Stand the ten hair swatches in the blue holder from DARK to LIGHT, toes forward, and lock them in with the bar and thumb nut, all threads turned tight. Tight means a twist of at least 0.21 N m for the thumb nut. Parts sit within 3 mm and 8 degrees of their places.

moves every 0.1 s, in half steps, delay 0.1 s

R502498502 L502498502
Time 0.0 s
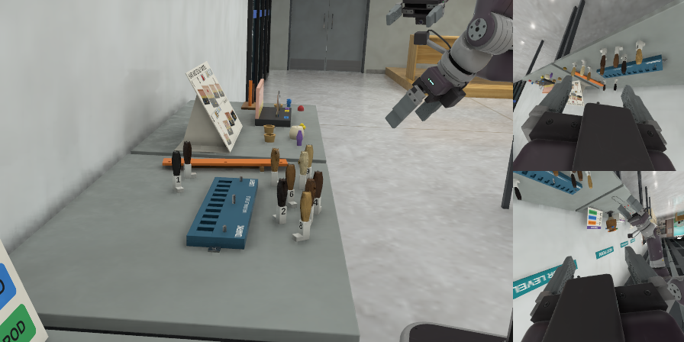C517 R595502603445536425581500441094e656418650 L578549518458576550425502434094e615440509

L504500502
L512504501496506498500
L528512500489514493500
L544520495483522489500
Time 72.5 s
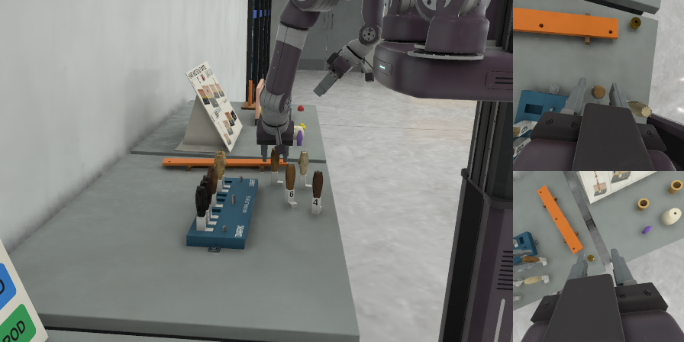C517 R550559669442579520532500595046e586445648 L514596607503581558600500495045e533486553

hold
hold
hold
hold
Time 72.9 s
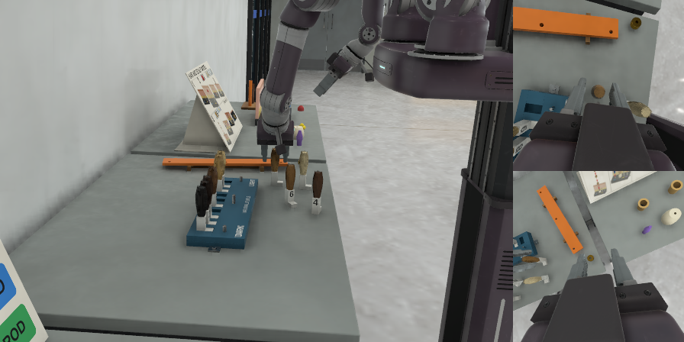C517 R550559669442579520532500595046e586445648 L514597607503581558600500495028e533486553

hold
hold
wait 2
L496472493
L489444484
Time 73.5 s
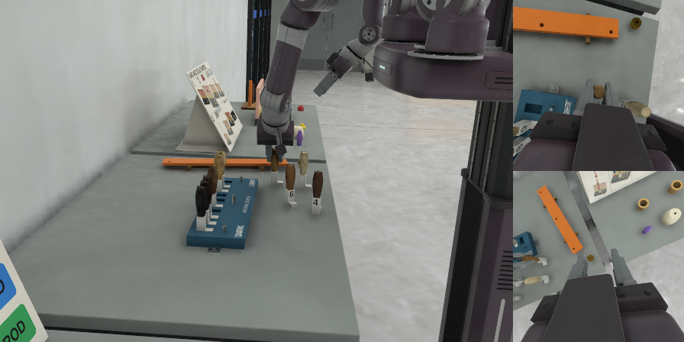C517 R550559669442579520532500595046e586445648 L514595607503581558600500495021e532484553

L473430467500502500500
L460428451
L452430442
L449432439
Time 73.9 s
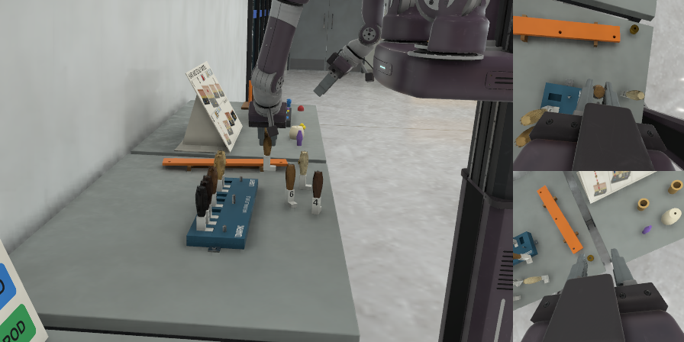C517 R550559669441579520532500595046e586445649 L506580598503581558600500495021e528471545

L449434439500502498500
L449434437
L446438435
L444444434
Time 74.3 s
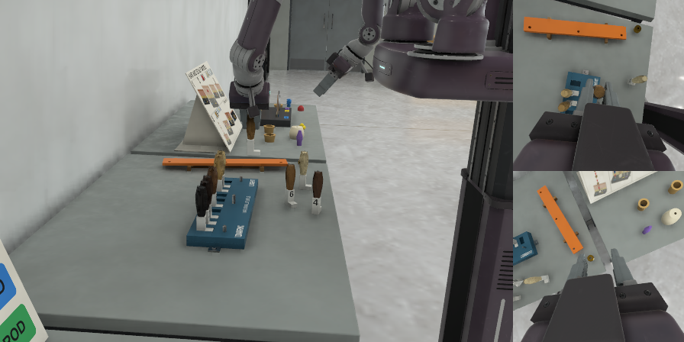C517 R550559669442579520532500595046e586445649 L495566585503581558600500494021e523460534

L439458431500502500500
L437476427
L444516434
L457554447
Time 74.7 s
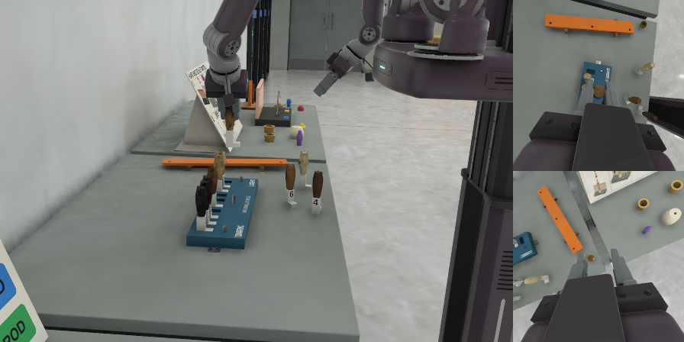C517 R550559669441579520532500595046e586445649 L482563570504581558600500493021e517460523

L473580467
L486586482498500500500
L496574493
L501552496
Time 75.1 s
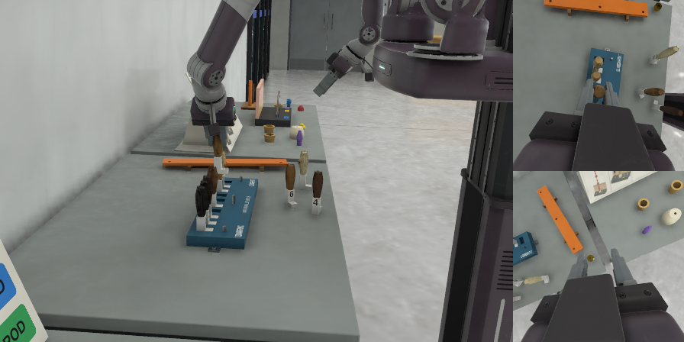C517 R550559669442579520532500595046e586445649 L478581566505582558600499492021e512475521

L501528496
hold
hold
hold
hold
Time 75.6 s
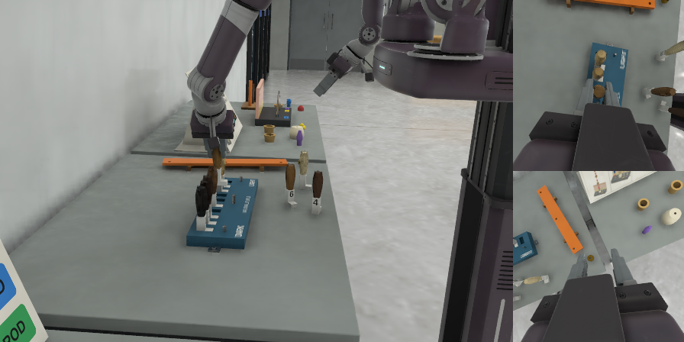C517 R550559669442579520532500595046e586445649 L478583566505582558600499493021e512479521

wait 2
L500520502500498500500
L497542507
L499540504
L500524500500498502500
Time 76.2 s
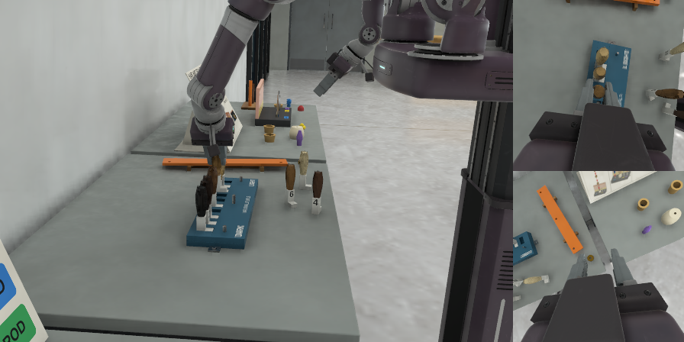C517 R550559669442579520532500595046e586445649 L477590567505582558600499494021e511485521

L502516500
L502512500
L502506498
hold
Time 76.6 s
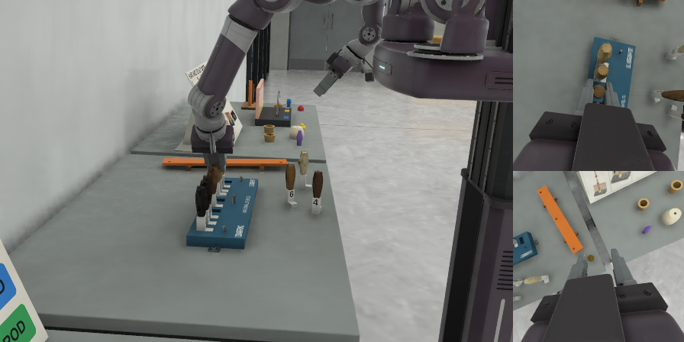C517 R550559669442579520532500595046e586445649 L477593567504582558600499494021e511488522

hold
hold
R496506470500484500500 L502502498
R489516443500468500500 L502506498500500500510
R486522429500462500500 L502506498500500500508
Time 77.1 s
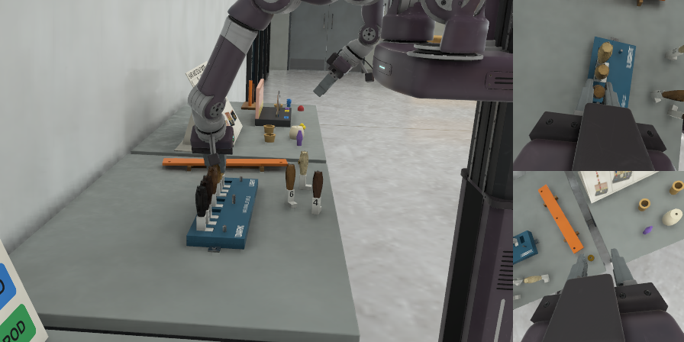C517 R549560665440579515525500597046e585446649 L477594567504582558600499494021e511489522

R486524427500462498500 L502498498
R486524427500460498500 L501464496500494500500
R488522427500460500500 L502432489500486500517
R490522427500460500500 L512418467502476500500
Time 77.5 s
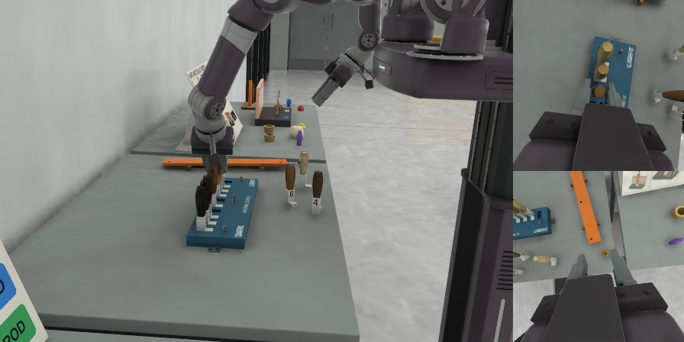C517 R546566650440580498496500600046e581451651 L477589566502582558600499498029e512481521

R490522427500462500500 L525418440502468500500
R490522429500462500500 L532434416500464500500
R490522427500462500500 L538454403500464500500
R490522429500462498500 L540470394500464500500
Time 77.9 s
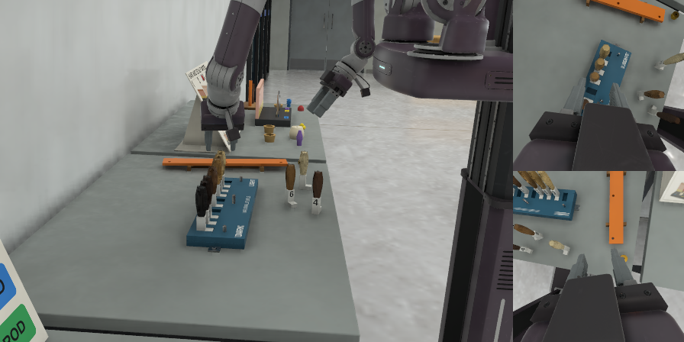C517 R543572633444580479465500594046e574457651 L483573550486581557597500524046e515462512

R490522429500460498500 L542480392500464500500
R490522431500460500500 L544486391500464500500
R492524430500462500500 L544488391500462500500
R492524430500462500500 L543488389500462500500
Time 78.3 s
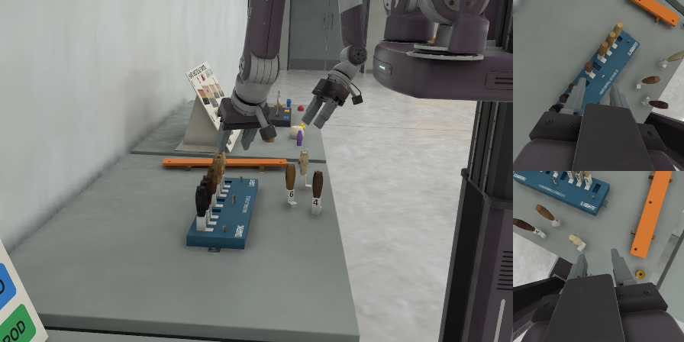C517 R540577620452580465442500581046e563463648 L491570530473581552589500546046e520455498

R493522432500462500500 L543490387500464500500
R494520438502462500500 L543490387500464500500
R496516448502464500500 L543490389500462500500
R498508470500478500500e476508484 L545490389500462500500e533490410
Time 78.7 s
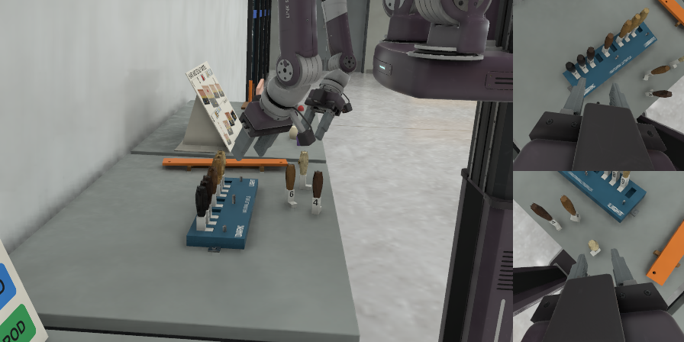C517 R538582607464581454421500562046e552467642 L500568507459580544573500568046e526452480

L545488389500462500500
R502498500 L545488389500464500500
R504498499500500500500 L545490389500464500500
R502498500 L543490389500462500500
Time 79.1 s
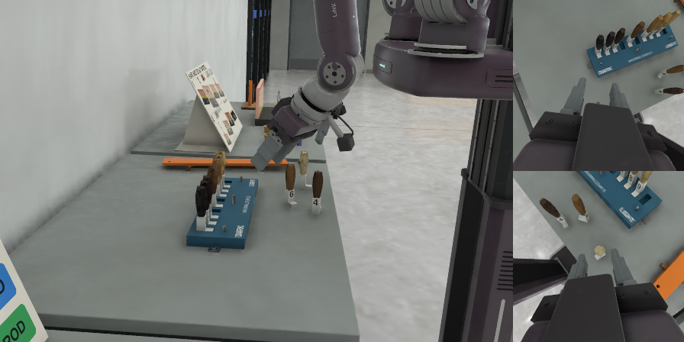C517 R538583604467581451417500556046e551468641 L510565481448579531550499587046e537451460

L545488389498462500500
L545488387498462500500
L545488387500462500500
L545490387500462500500
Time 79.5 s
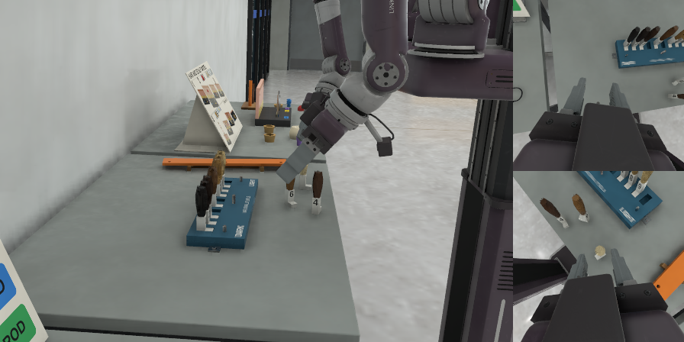C517 R538583604467581451417500556046e551468641 L520563457441579516525499597046e553448446

L545490389498462500500
L545488389498462500500
L544488393500462500500
L537490411500462500500
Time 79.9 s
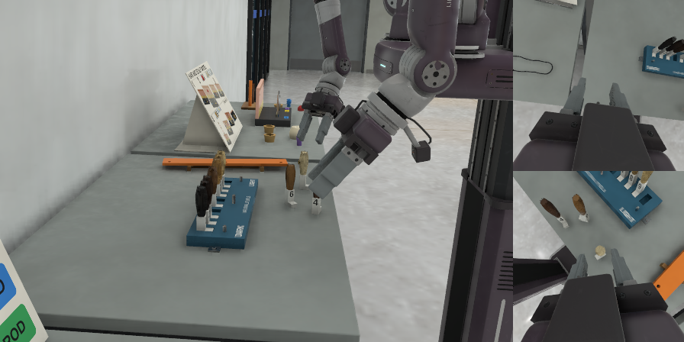C517 R538583604467581451417500556046e551468641 L528561437438579501501500600046e566446439

L528494435498464500500
L515496464498478498500
hold
L502498498500498500500
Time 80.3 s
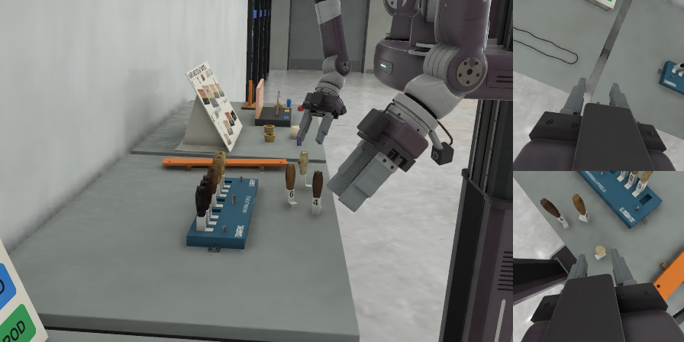C517 R538583604467581451417500556046e551468641 L533560425440579489482500598046e570446438

hold
hold
hold
hold
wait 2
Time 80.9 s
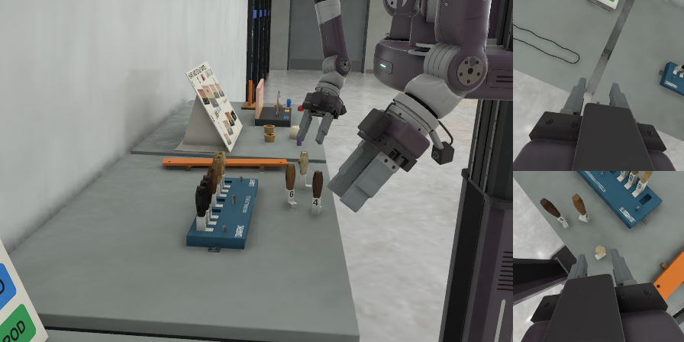C517 R538583604467581451417500556046e551468641 L533560425439579489481500598046e570446438

R501500504 L499500504
hold
hold
hold
R493524493
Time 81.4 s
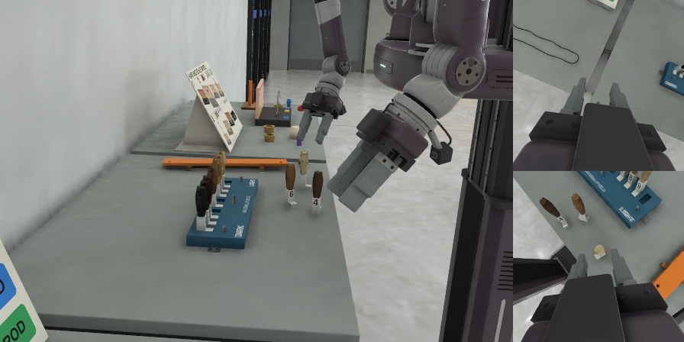C517 R538583604467581451417500556046e551468641 L533560426439579489481500598046e569446438

R485546485
R484552481
R486544482
R489532486
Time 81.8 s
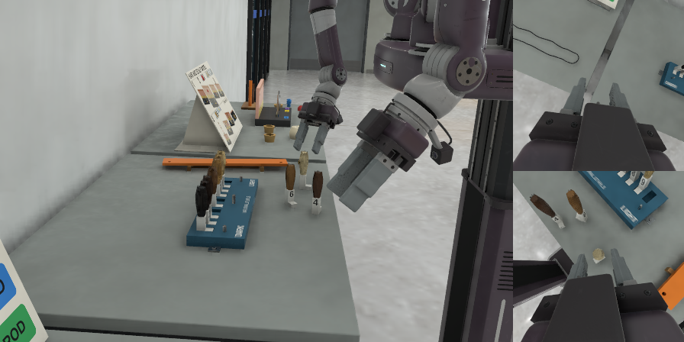C517 R535592601467581451417501556046e545478638 L533560426439579489481500598046e569446438

R494520489
R497510495
hold
hold
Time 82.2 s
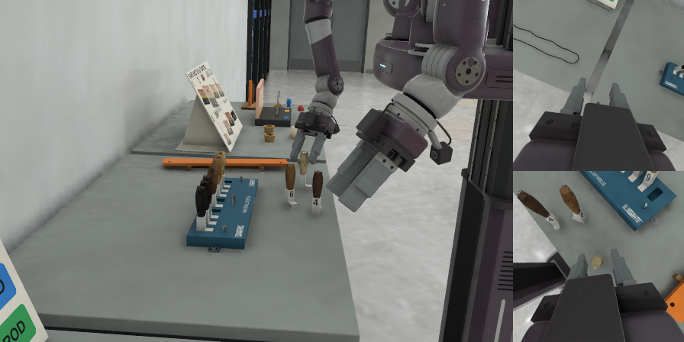C517 R533596599467581451417500556046e544481636 L533560426439579489481500598046e569446438

R502498502500500500466
hold
hold
hold
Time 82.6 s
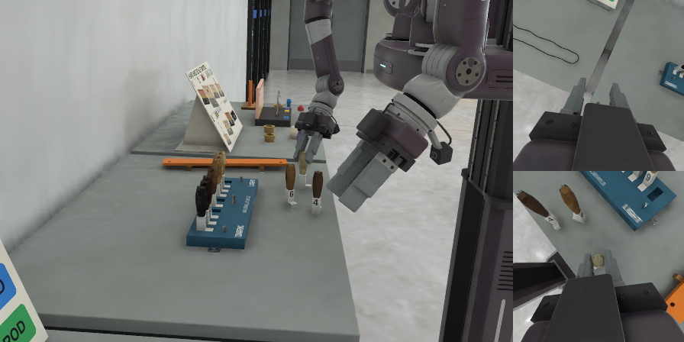C517 R533596599467581451417500556022e544481636 L533560426439579489481500598046e569446438

hold
hold
R491476498500498500500
R475454497
R447454492500496500500
